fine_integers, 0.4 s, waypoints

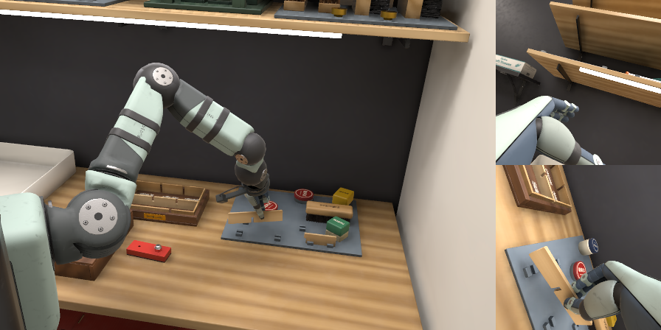R 268 -628 876, -11 -28 -96, 93 -36 0, 1, tips 12 31 104, 20 44 106, 5 45 105, -9 34 50. L 541 140 1187, 17 -97 -14, -91 -10 -41, 81, tips 13 10 103, 18 -89 104, 3 -89 105, -11 -90 102. Base. Camera -624 -150 1496, 81 -40 -43, -42 -91 4
26834,-62809,87650,24314,16693,-3680,51,1231,3128,10446,2001,4383,10593,524,4493,10502,-857,3373,4997,54076,13973,118719,12264,-15811,15370,8060,1260,1026,10333,1775,-8897,10428,333,-8946,10526,-1057,-9014,10208,0,0,0

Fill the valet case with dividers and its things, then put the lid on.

34533,-57817,89964,19336,21738,-2878,0,1363,4297,9961,1815,3649,10270,498,3930,10214,-857,3422,4882,54094,13934,118714,12263,-15813,15377,8060,1260,1026,10333,1776,-8897,10428,333,-8946,10526,-1057,-9014,10208,-1,-2,-2
